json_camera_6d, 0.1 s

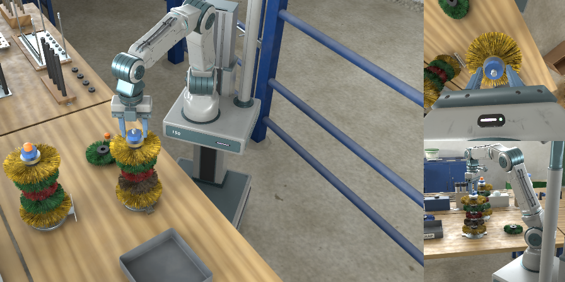R -231 -25 1319, -4 75 66, 100 1 5, 53. Base. Camera 1944, 5 -76 -65
{"arm": {"position": [-0.231, -0.025, 1.319], "rotation": [-0.026, -0.658, 0.752, 0.999, 0.014, 0.047], "gripper": 0.053}, "base": [0.000, 0.000, 0.000]}

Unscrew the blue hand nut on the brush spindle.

{"arm": {"position": [-0.231, -0.026, 1.320], "rotation": [0.477, -0.564, 0.675, 0.878, 0.340, -0.337], "gripper": 0.053}, "base": [0.000, 0.000, 0.000]}
